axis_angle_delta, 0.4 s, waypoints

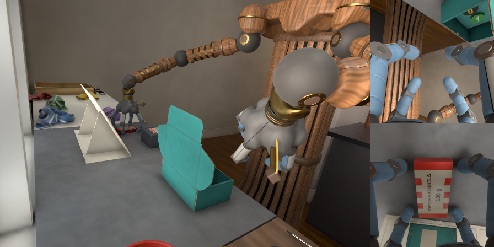R 629 -579 879, 0 0 -100, 59 81 0, 115, tips 0 -67 179, 67 0 179, 0 67 179, -67 0 179. L 597 297 1124, -53 -51 -68, 83 -16 -53, 68, tips 0 43 179, 44 0 179, 0 -44 179, -44 0 179. Base. Camera 1061 598 1323, -57 -77 -29, -82 56 11

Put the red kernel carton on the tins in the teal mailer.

right position: 0.0 0.0 0.0; gripper: 9.3; thumb: 0.0 1.2 0.0; index: -1.2 0.0 0.0; middle: 0.0 -1.2 0.0; ring: 1.2 0.0 0.0
left position: 0.0 0.0 0.0; gripper: 6.8; thumb: 0.0 -0.1 0.0; index: -0.1 0.0 0.0; middle: 0.0 0.0 0.0; ring: 0.0 0.0 0.0
